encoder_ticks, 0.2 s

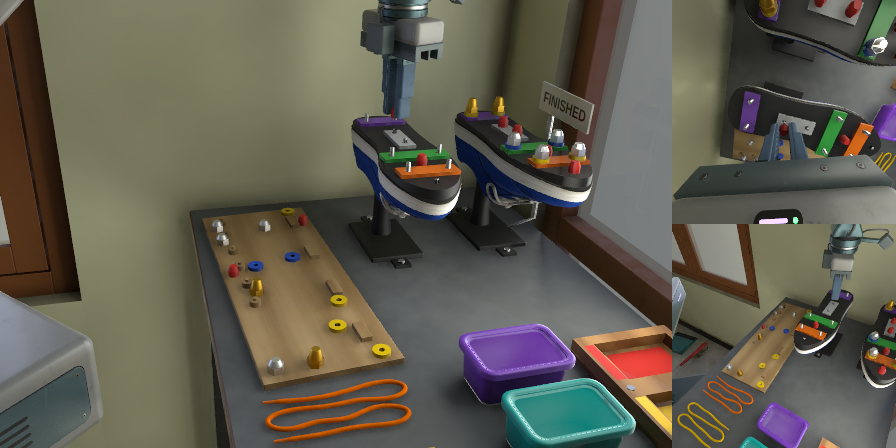R joints 5 46 -10 68 8 66 6, 685 -123 971, 1 0 -100, -37 -93 0, 13. Torso joints 511. Base. Camera -107 -527 1229, 76 47 -44, 54 -84 3
2110,2571,1932,2822,2138,2798,2114,13,511,0,0,2048

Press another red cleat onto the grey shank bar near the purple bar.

2110,2573,1932,2829,2139,2789,2113,0,511,0,0,2048
